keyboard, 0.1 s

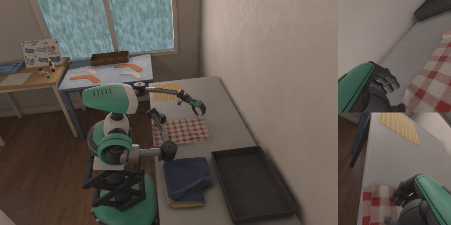R -153 1138 1297, 0 100 -1, 35 1 94, 25, tips 15 27 124, 21 67 125, 4 67 125, -13 68 122, -28 70 110. L 172 1134 1392, 31 94 -13, -87 33 37, 30, tips 15 -24 125, 21 -69 125, 4 -69 125, -13 -70 122, -27 -71 109. Base. Camera 1173, -4 62 78, 100 6 0

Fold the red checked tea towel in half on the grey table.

R> f1 L> f2
